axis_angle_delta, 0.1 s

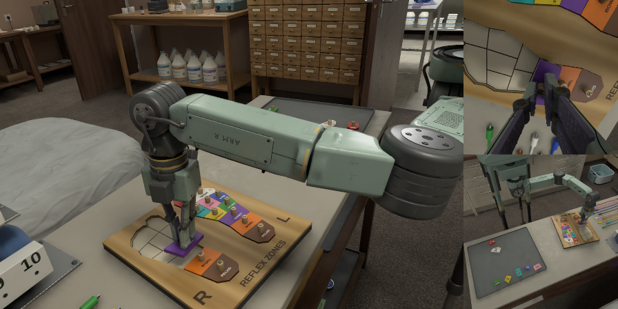R 651 390 76, 0 0 -100, -99 -14 0, 10. Base. Camera 313 778 503, 43 -77 -47, -89 -46 -7

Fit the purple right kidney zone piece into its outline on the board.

position: 0.0 0.2 -0.1; rotation: 0.26 -0.37 -0.89 0.7; gripper: 0.0
base: 0.0 0.0 0.0
